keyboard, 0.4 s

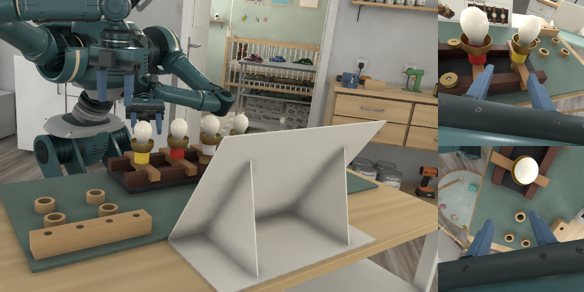R -225 214 978, 1 100 0, 95 -1 -32, 57. L -169 326 1135, 23 38 -90, -97 0 -25, 56. Base. Camera 444, 3 30 95, 100 -10 0

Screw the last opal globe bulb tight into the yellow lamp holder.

R> a23 r12 s16 L> d31 r20 w63
